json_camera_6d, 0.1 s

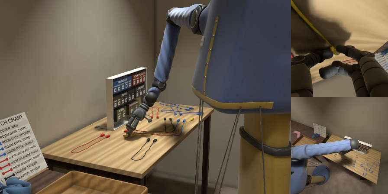R -111 220 2178, -55 82 -14, -9 -22 -97, 0, tips 0 -28 165, 15 -1 169, -15 -25 119. Base. Camera 1573, 0 -97 -23
{"arm": {"position": [-0.111, 0.220, 2.178], "rotation": [0.831, 0.519, -0.199, -0.093, -0.224, -0.970], "gripper": 0.000, "thumb": [0.000, -0.028, 0.165], "index": [0.015, -0.001, 0.169], "middle": [-0.015, -0.025, 0.119]}, "base": [0.000, 0.000, 0.000]}

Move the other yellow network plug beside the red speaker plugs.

{"arm": {"position": [-0.111, 0.222, 2.179], "rotation": [0.830, 0.519, -0.202, -0.097, -0.223, -0.970], "gripper": 0.000, "thumb": [0.000, -0.012, 0.159], "index": [0.015, -0.023, 0.153], "middle": [-0.015, -0.025, 0.119]}, "base": [0.000, 0.000, 0.000]}
